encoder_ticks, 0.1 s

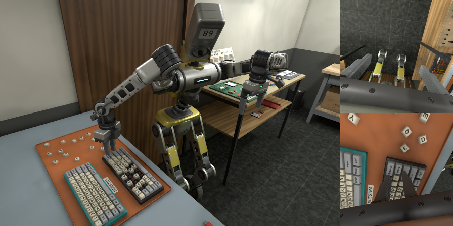R joints 129 19 103 124 69 50 16, 135 -519 62, 1 0 -100, -54 84 0, 25. L joints 111 16 -84 91 -69 101 -102, 398 13 243, 0 0 -100, 0 -100 0, 110. Torso joints 379. Base. Camera 822 -720 619, -71 52 -47, 57 82 4
3518,2266,3224,3464,2832,2615,2233,25,3308,2230,1097,3081,1258,3199,889,110,379,0,0,2048

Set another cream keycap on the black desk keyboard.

3595,2385,3135,3432,2787,2579,1910,25,3309,2229,1097,3081,1258,3200,890,110,379,0,0,2048
